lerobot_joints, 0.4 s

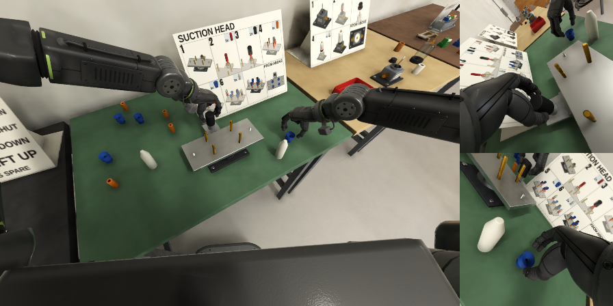R joints 100 68 -118 112 86 -35 0, 495 -245 50, 0 0 -100, 73 68 0, 41, tips 13 12 104, 20 66 106, 5 67 105, -8 34 55, -18 33 50. L joints 114 26 -130 99 101 -24 13, 542 35 94, 0 1 -100, -59 81 1, 35, tips 13 -16 104, 20 -64 105, 5 -63 105, -8 -34 55, -18 -33 50. Torso joints 699. Base. Camera 124 -5 506, 54 -4 -84, -7 -100 0
{"right_j1.pos": 100.5, "right_j2.pos": 68.4, "right_j3.pos": -117.8, "right_j4.pos": 111.7, "right_j5.pos": 86.5, "right_j6.pos": -34.6, "right_j7.pos": 0.3, "right_grip.pos": 51, "right_thumb_x.pos": 12.7, "right_thumb_y.pos": 12.4, "right_thumb_z.pos": 104.4, "right_index_x.pos": 19.7, "right_index_y.pos": 66.0, "right_index_z.pos": 105.6, "right_middle_x.pos": 5.2, "right_middle_y.pos": 66.5, "right_middle_z.pos": 105.3, "right_ring_x.pos": -8.5, "right_ring_y.pos": 33.7, "right_ring_z.pos": 55.5, "right_little_x.pos": -18.3, "right_little_y.pos": 33.0, "right_little_z.pos": 50.1, "left_j1.pos": 114.4, "left_j2.pos": 26.1, "left_j3.pos": -130.2, "left_j4.pos": 98.8, "left_j5.pos": 100.7, "left_j6.pos": -24.1, "left_j7.pos": 12.9, "left_grip.pos": 43, "left_thumb_x.pos": 12.8, "left_thumb_y.pos": -15.8, "left_thumb_z.pos": 104.4, "left_index_x.pos": 19.9, "left_index_y.pos": -63.6, "left_index_z.pos": 105.2, "left_middle_x.pos": 5.4, "left_middle_y.pos": -63.3, "left_middle_z.pos": 104.7, "left_ring_x.pos": -8.2, "left_ring_y.pos": -33.8, "left_ring_z.pos": 54.7, "left_little_x.pos": -18.1, "left_little_y.pos": -33.2, "left_little_z.pos": 49.5, "t1.pos": 699.3, "forward.pos": 0.0, "left.pos": 0.0, "turn_left.pos": 0.0}

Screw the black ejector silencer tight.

{"right_j1.pos": 100.3, "right_j2.pos": 68.4, "right_j3.pos": -117.9, "right_j4.pos": 111.6, "right_j5.pos": 86.4, "right_j6.pos": -34.4, "right_j7.pos": 0.2, "right_grip.pos": 51, "right_thumb_x.pos": 12.8, "right_thumb_y.pos": 12.2, "right_thumb_z.pos": 104.4, "right_index_x.pos": 19.7, "right_index_y.pos": 66.2, "right_index_z.pos": 105.6, "right_middle_x.pos": 5.2, "right_middle_y.pos": 66.6, "right_middle_z.pos": 105.3, "right_ring_x.pos": -8.5, "right_ring_y.pos": 33.4, "right_ring_z.pos": 55.7, "right_little_x.pos": -17.8, "right_little_y.pos": 32.9, "right_little_z.pos": 49.4, "left_j1.pos": 113.4, "left_j2.pos": 21.1, "left_j3.pos": -125.3, "left_j4.pos": 106.5, "left_j5.pos": 61.8, "left_j6.pos": -52.4, "left_j7.pos": 91.3, "left_grip.pos": 33, "left_thumb_x.pos": 12.8, "left_thumb_y.pos": -20.4, "left_thumb_z.pos": 104.4, "left_index_x.pos": 19.9, "left_index_y.pos": -58.4, "left_index_z.pos": 105.3, "left_middle_x.pos": 5.4, "left_middle_y.pos": -59.4, "left_middle_z.pos": 104.7, "left_ring_x.pos": -8.2, "left_ring_y.pos": -33.8, "left_ring_z.pos": 55.2, "left_little_x.pos": -18.0, "left_little_y.pos": -33.2, "left_little_z.pos": 49.8, "t1.pos": 700.0, "forward.pos": 0.0, "left.pos": 0.0, "turn_left.pos": 0.0}
